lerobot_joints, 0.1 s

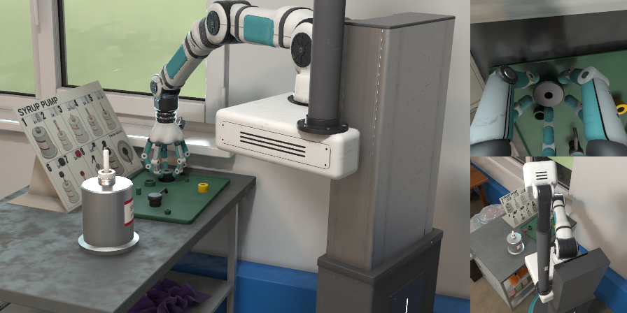R joints 18 82 46 0 53 -160, 728 -213 34, 0 0 -100, -79 61 0, 58, tips 0 -38 146, 35 -12 146, 22 30 146, -22 30 146, -35 -11 146. Torso joints 822. Base. Camera -700 1194 692, 61 -74 -29, -76 -64 2
{"j1.pos": 17.7, "j2.pos": 81.5, "j3.pos": 45.9, "j4.pos": -0.2, "j5.pos": 52.6, "j6.pos": -159.8, "grip.pos": 37, "thumb_x.pos": 0.0, "thumb_y.pos": -37.5, "thumb_z.pos": 145.9, "index_x.pos": 35.5, "index_y.pos": -11.6, "index_z.pos": 145.8, "middle_x.pos": 21.5, "middle_y.pos": 29.6, "middle_z.pos": 146.2, "ring_x.pos": -21.7, "ring_y.pos": 29.9, "ring_z.pos": 145.6, "little_x.pos": -35.3, "little_y.pos": -11.4, "little_z.pos": 145.8, "t1.pos": 822.4, "forward.pos": 0.0, "left.pos": 0.0, "turn_left.pos": 0.0}

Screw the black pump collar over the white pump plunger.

{"j1.pos": 17.7, "j2.pos": 82.0, "j3.pos": 45.6, "j4.pos": -0.2, "j5.pos": 52.3, "j6.pos": -159.8, "grip.pos": 40, "thumb_x.pos": 0.0, "thumb_y.pos": -39.7, "thumb_z.pos": 146.4, "index_x.pos": 37.2, "index_y.pos": -12.5, "index_z.pos": 146.3, "middle_x.pos": 23.3, "middle_y.pos": 32.4, "middle_z.pos": 146.6, "ring_x.pos": -23.3, "ring_y.pos": 32.2, "ring_z.pos": 146.3, "little_x.pos": -37.8, "little_y.pos": -12.4, "little_z.pos": 146.5, "t1.pos": 822.4, "forward.pos": 0.1, "left.pos": 0.0, "turn_left.pos": 0.0}
